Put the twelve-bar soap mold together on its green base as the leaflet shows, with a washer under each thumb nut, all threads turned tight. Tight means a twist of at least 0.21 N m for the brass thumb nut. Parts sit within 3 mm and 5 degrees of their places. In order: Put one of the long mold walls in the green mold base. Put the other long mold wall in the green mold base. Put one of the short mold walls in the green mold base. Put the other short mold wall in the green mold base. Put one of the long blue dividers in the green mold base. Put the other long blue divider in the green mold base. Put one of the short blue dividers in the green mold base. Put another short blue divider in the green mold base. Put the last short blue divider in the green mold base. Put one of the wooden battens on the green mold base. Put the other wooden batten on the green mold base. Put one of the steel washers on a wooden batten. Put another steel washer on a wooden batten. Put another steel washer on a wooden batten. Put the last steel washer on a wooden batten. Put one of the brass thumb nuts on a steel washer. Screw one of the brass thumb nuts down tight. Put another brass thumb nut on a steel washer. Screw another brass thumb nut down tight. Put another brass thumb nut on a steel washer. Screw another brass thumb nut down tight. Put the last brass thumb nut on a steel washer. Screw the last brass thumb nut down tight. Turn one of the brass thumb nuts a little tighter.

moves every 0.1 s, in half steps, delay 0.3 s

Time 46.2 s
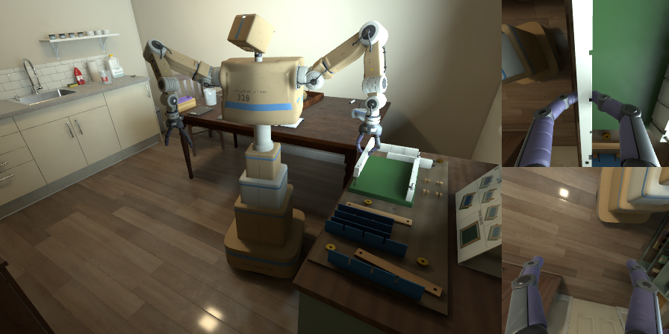C529 R397639569500600500595500470126t500426646i500574647e380530604 L623643527499600501586502448013t500514645i500485646e622523555

L498502503
L499502502
hold
hold
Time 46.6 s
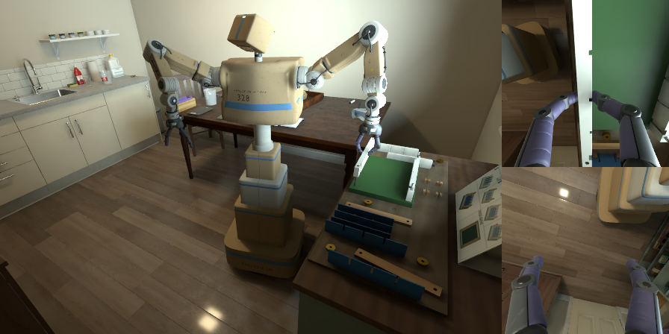C529 R397639569500600500595500470126t500426646i500574647e380530604 L623644527499600501586501448013t500514645i500485646e623524555

hold
L498518503
L499540502
L501552503
L501550503
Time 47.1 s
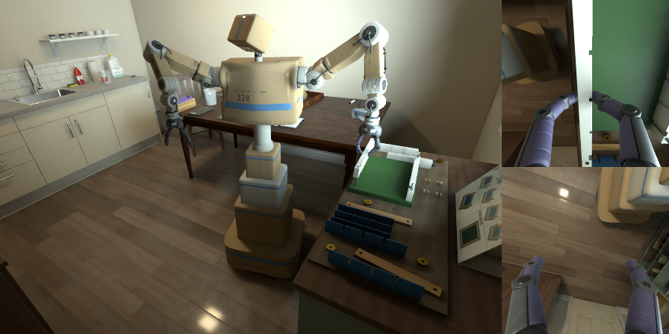C529 R397639569500600500595500470126t500426646i500574647e380530604 L623644527499600501586501448013t500514645i500485646e623526554

L501536503
L501516503
L498502503
hold
